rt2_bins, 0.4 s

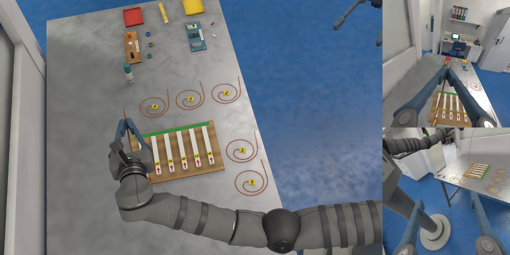R 349 -306 286, 17 89 -43, 98 -21 -6, 124. L 821 293 364, 59 -78 -22, -80 -60 0, 0. Camera 340 752 1326, 28 -45 -85, -91 -42 -8

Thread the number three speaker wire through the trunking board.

0 128 128 128 128 128 128 0 109 118 69 151 144 125 255
